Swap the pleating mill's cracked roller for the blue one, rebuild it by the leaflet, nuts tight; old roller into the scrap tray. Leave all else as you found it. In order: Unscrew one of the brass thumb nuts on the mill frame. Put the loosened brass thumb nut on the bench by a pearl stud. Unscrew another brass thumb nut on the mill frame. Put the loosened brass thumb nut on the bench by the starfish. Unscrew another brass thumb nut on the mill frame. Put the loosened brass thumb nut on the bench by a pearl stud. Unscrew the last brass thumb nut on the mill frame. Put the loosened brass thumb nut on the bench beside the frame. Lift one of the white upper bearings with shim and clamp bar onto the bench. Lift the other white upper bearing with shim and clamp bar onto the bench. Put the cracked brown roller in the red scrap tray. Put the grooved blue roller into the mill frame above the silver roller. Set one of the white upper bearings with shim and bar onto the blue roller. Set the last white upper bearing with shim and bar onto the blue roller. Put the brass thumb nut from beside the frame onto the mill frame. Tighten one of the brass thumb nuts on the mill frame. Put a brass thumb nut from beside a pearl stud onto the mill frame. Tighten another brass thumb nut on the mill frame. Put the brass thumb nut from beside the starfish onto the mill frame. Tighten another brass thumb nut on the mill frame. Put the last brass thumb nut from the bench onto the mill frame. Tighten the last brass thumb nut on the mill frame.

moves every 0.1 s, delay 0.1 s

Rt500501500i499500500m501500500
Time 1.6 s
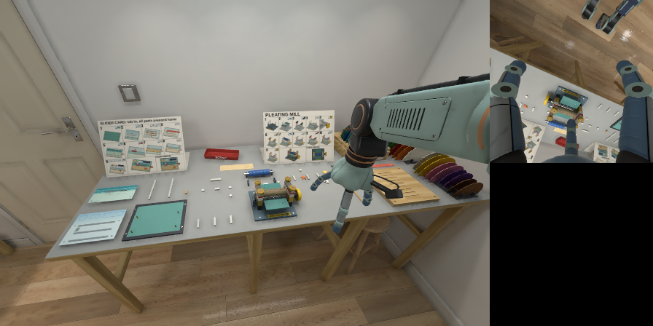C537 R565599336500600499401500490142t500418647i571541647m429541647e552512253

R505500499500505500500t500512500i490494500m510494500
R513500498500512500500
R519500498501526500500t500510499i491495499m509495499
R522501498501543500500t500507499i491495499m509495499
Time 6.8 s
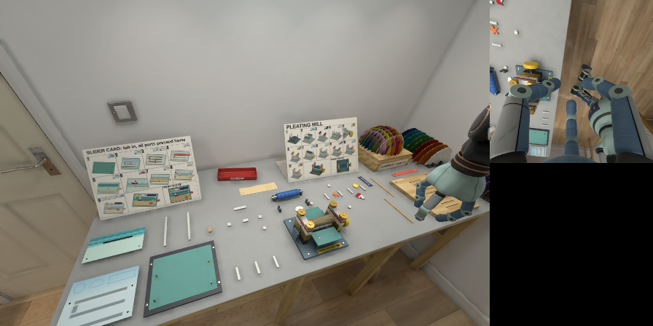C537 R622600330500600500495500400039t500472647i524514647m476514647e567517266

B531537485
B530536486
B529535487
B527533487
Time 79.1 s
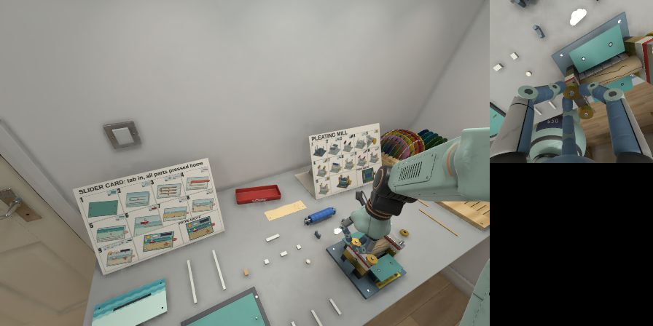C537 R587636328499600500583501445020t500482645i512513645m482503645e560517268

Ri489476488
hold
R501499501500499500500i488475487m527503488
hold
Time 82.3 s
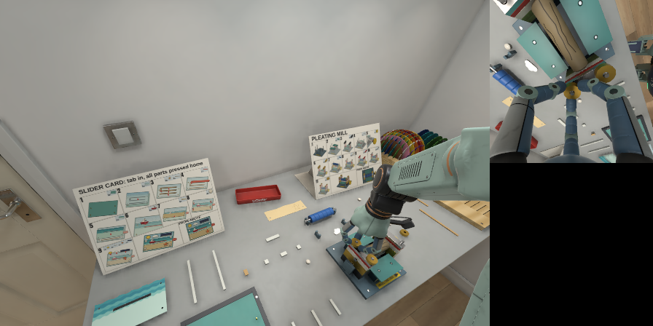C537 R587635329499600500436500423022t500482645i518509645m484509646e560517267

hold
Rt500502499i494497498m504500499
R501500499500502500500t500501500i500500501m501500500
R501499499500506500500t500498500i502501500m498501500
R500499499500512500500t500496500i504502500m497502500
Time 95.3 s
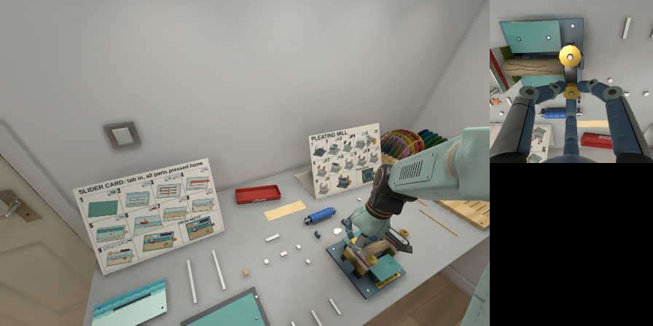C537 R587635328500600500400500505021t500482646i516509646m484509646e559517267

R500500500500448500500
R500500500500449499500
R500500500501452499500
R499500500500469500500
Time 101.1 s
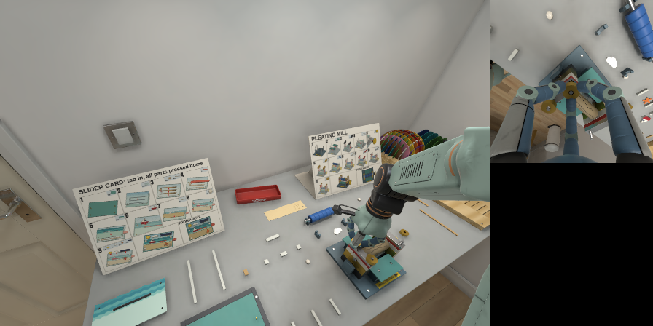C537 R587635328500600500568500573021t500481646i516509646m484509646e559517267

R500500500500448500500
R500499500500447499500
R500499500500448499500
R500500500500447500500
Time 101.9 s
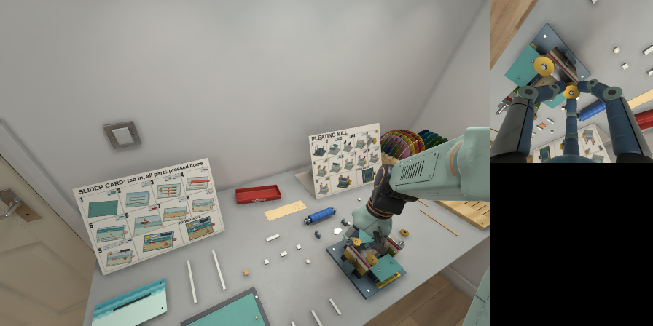C537 R587635328500600500427499568021t500482646i516510646m484510646e560517267

R500500500500448499500
R501499500500448500500
R501500500500447500500
R500500500500448499500
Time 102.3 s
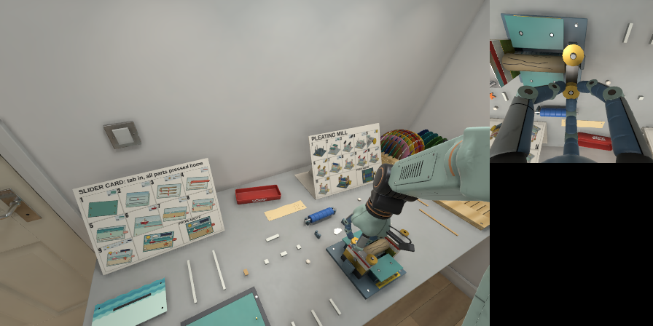C537 R587634328500600500400500497021t500482646i516510646m484509646e560517267

R500500500500448499500
R500499500500451500500
R501498500500469500500
R500497500
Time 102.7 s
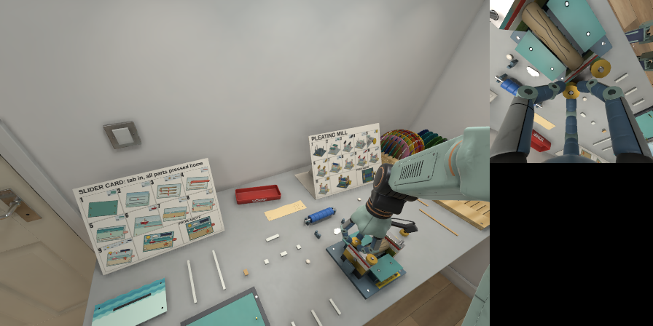C537 R587634328499600500430500428021t500481646i516509646m484509646e559517267

R500496500t500512495i487489493m514490492
R500495500t500510496i489491494m512491493
Ri490491494m511492494
Ri490492494
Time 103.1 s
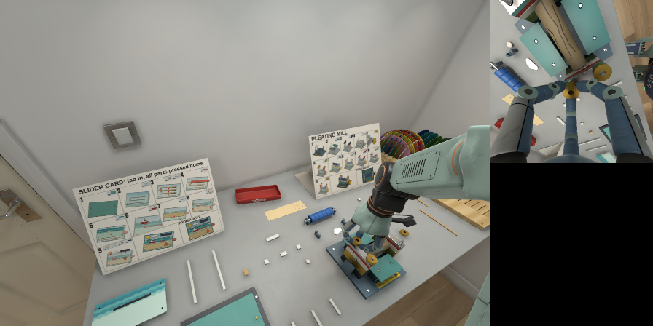C537 R587633328500600500437500422021t500481646i516509646m484509646e559516266

hold
hold
R500492500
R498484499500504500500
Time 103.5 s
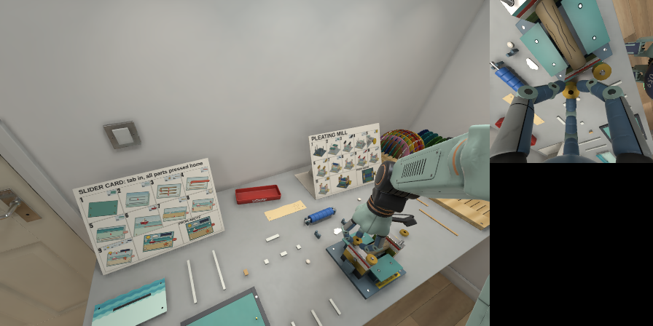C537 R587633328500600500437500422022t500481646i516508646m484509646e559516266

R490482496500519500500
R482485493500535500500
R477491492500547500500t500511495i488492494m512491494
R475496492500553501500t500513494i487491492m514490492
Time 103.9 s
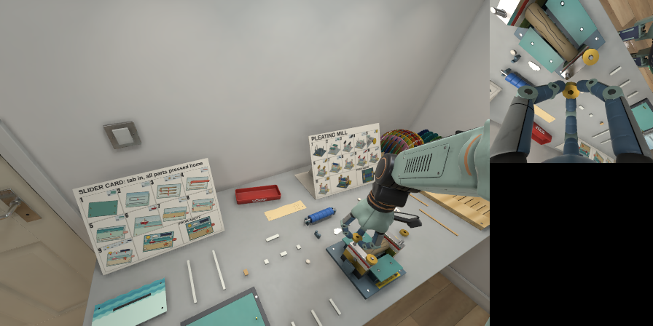C537 R583626327500600500418500442022t500481646i516508646m484509646e556514260

R474498491500555501500t500515493i485490491m516489491
R475499491500555501500i484489491m516489490
R475500491500555501500
R475500491500556501500
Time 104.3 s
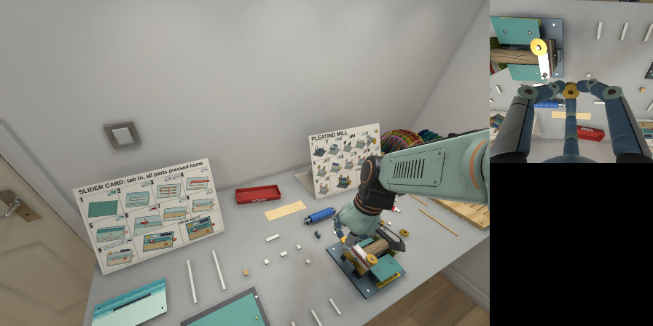C537 R572625323501600501402500518021t500481646i516508646m484509646e553512254

R475500491500555502500
R475501491500556502500
R475504491500556501500
R476507492500555501500
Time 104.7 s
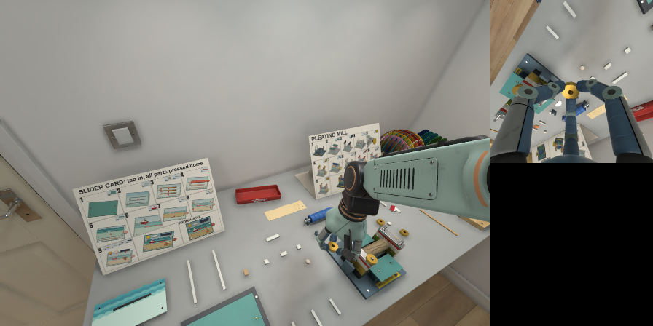C537 R561625319500600501447500585021t500481646i516508646m484508646e552511249

R478514493500554502500
R483522494500548502500
R489535496500531501500
R494545498500513500500
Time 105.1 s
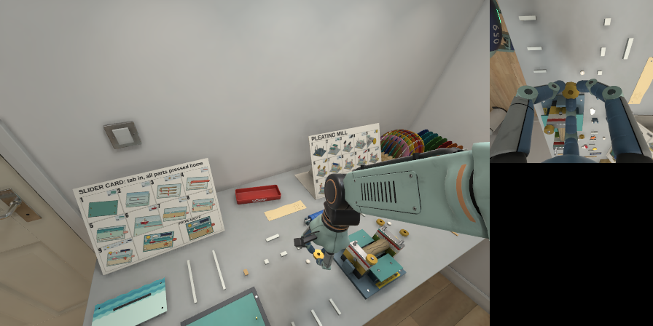C537 R552633316500600501528499596021t500481646i516508646m484508646e551512253

R498549500
R499548500500500501500
R500540500
R500530500
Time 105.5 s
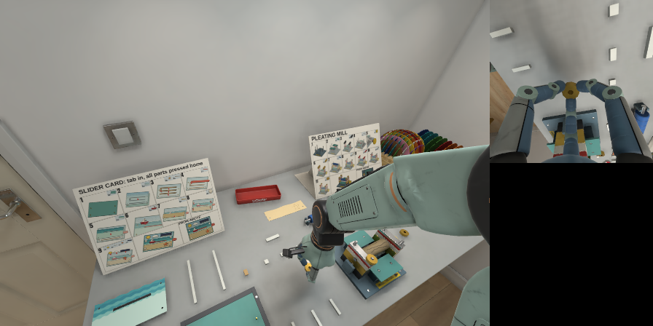C537 R550651315500600500534500594021t500481646i516508646m484508646e551517267

R500522500
R500517500
R500510500t500514494i488491493m512490493
R500503500t500512495i491493495m510492495
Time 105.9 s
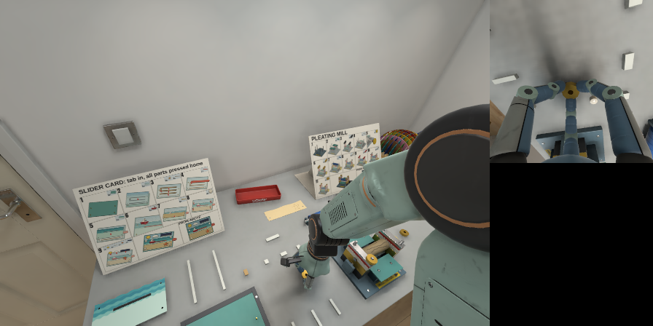C537 R550662315500600500534500594021t500481646i516508646m484508646e551521277

Ri490492495m511491494
Rt500514493i488491493m513490492
Rt500511495i490492494m511492494
Rt500504498i496497498m504497498
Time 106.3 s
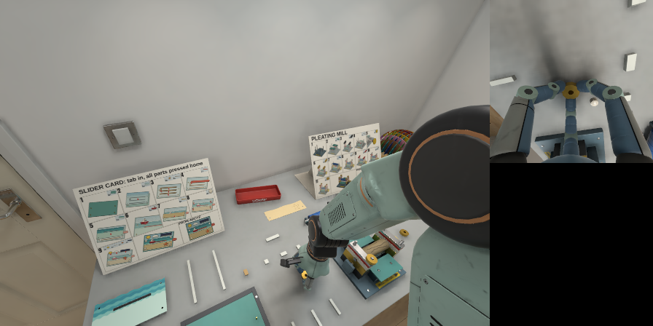C537 R550663315500600500534500594021t500481646i516508646m484508646e551522277

Rt500499500i501501500m499501500
Rt500497500i503502500m497502500
Rt500495500i504502500m496502500
Rt500492500i507504500m493504500
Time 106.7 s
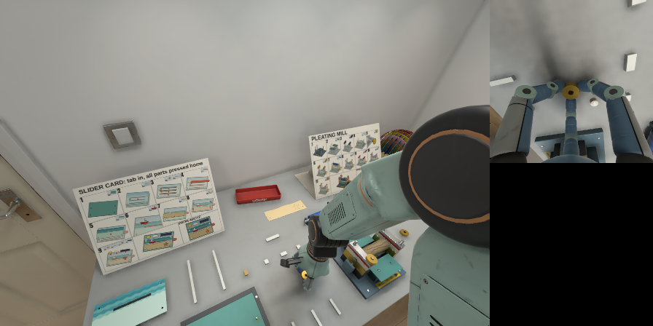C537 R550663315500600500534500594026t500478646i518510646m481510646e551522277

Rm495504500
hold
R500499500t500497500
R500493500t500500501
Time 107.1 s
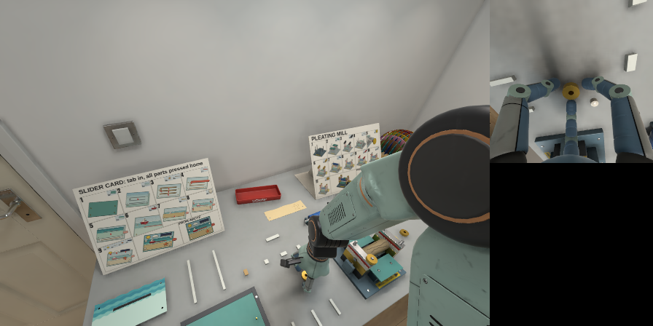C537 R550663315500600500534500594040t500471646i524513646m476514646e551522278

R500484500t500501500
R500472500
R500462499t500501500
R500455500
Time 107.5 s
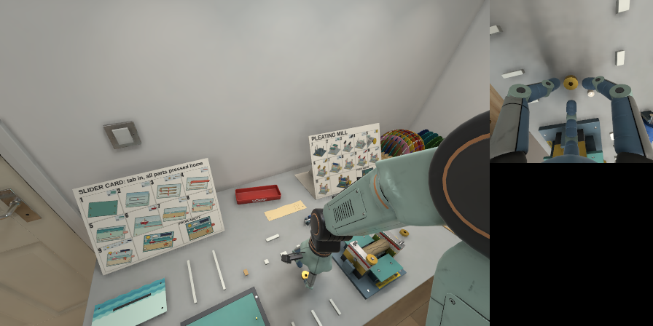C537 R550654315500600500534500594040t500472646i525514646m476514646e551518271

R501452500500501500500
R504452500499506500500
R509456500499514500500
R516467500499530500500
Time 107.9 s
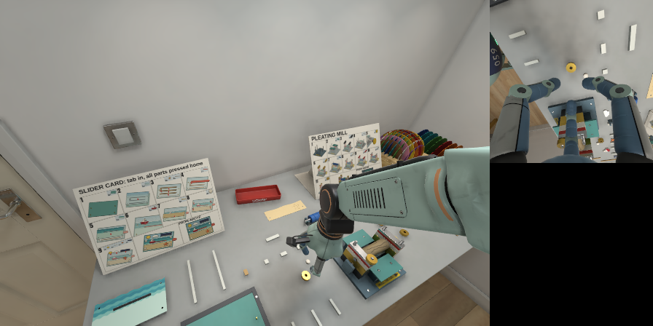C537 R552633315500600501539500592040t500472647i525514646m476514646e552512253

R522478500499544500500
R528488501500551500500
R530495500500552500500
R531499500500553500500
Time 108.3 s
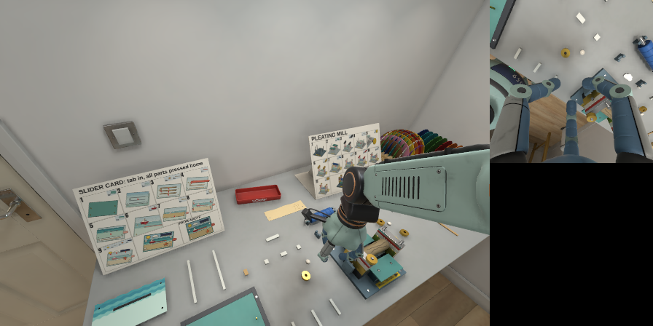C537 R562625315499600501587500549040t500472647i525514646m476514646e551511246

R531500500499552500500
R531500500499551500500
R531500500500551499500
R531501500500551499500
